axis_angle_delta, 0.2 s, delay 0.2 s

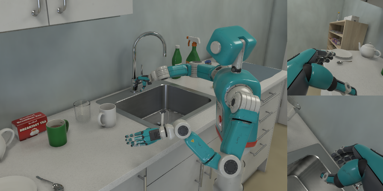R 421 -316 299, 40 -13 -91, 76 -50 41, 31, tips 10 10 82, 14 51 82, 3 52 83, -8 52 81, -18 53 72. L 430 207 331, 79 -48 -39, -58 -78 -21, 63, tips 10 8 81, 14 -69 82, 3 -70 83, -8 -70 80, -19 -69 68. Camera 408 1091 857, -1 -92 -39, -100 1 0

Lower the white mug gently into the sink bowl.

right position: 4.1 8.7 0.4; rotation: -0.19 -0.02 0.98 16.7; gripper: 3.1; thumb: 0.0 0.0 0.0; ring: 0.0 0.0 0.0; little: 0.0 0.0 0.0
left position: 0.0 0.0 0.0; rotation: -0.89 -0.24 -0.38 0.1; thumb: 0.0 0.0 0.0; ring: 0.0 0.0 0.0
